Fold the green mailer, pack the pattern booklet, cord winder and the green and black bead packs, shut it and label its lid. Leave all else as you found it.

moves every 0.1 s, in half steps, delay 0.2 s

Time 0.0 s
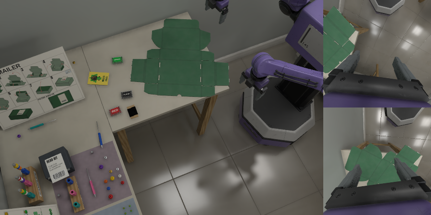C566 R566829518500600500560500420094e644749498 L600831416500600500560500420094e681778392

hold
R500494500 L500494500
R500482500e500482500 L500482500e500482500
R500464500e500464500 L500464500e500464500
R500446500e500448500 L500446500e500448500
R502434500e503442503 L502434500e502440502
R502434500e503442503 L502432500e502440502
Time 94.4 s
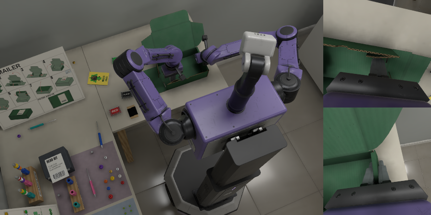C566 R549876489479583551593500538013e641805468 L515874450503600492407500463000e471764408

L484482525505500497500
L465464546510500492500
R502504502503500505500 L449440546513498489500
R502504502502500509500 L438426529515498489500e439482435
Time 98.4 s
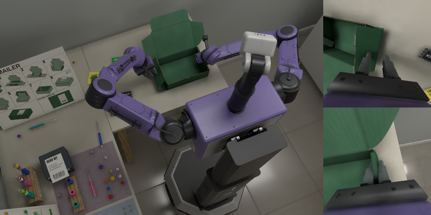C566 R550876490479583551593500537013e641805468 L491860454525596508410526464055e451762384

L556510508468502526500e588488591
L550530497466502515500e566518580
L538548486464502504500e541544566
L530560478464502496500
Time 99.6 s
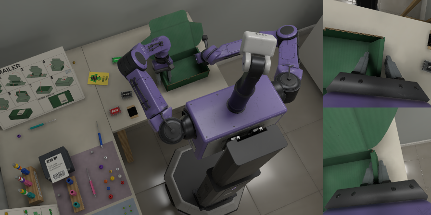C566 R549877489478584550592500539013e641805468 L505876449508591458406493466046e473772413

L494504499498500502460
L491504496497502503490
L495504497499502506490
L495504497499502506490
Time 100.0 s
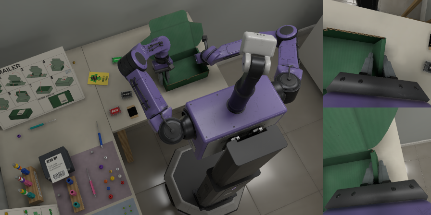C566 R549877489479584551592500538013e640805468 L505876449510590458406494466025e473773413

L497504497499502504490
L497506497499502506490
L498506498499502506490
L500506500499502506492
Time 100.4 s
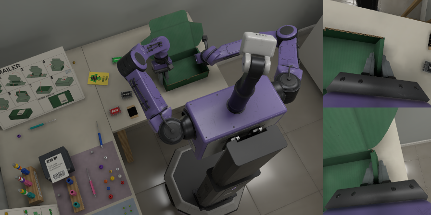C566 R549877489479584551592500538013e640805468 L504876449510590458406495466017e473773413

L500504500499502506492
L500504500499504506492
R501502506 L502504500499504504492
hold
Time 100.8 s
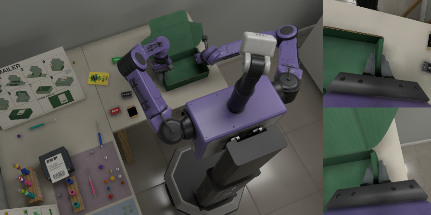C566 R549877489479584551592500538013e640805468 L504876449509590458407493465015e473773413

R499502506506500501505 L503504497496502499505
L506506493490498492500
L509508488481496485500
L512510484476492478500
R499504506 L509514486478494481500
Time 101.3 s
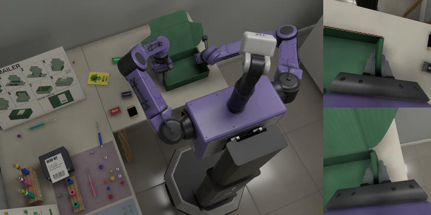C566 R549877489479584550592500538014e640805468 L504876449512589456407495464015e473775413

R499512506 L507520489
R499518504e501518496 L504526493493500494505
R499524504 L503532495
R499528504 L503534495e499530504
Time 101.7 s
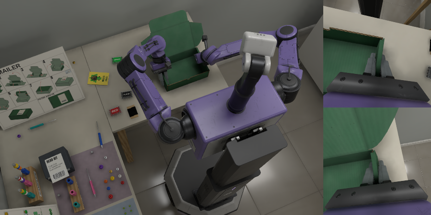C566 R549877489479584550592500538014e640805468 L505876447521583449408500462014e472779414

L504532493
hold
hold
hold
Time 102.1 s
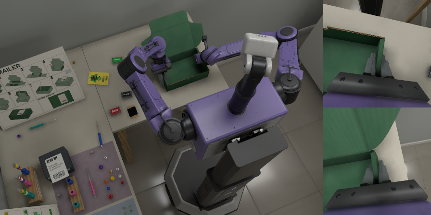C566 R549877489479584551592500538014e640806468 L505878448520585452408500462014e472779414

hold
R499516504505500503490 L502514490485498495490
R499506504 L502502490
R501504504 L504500491
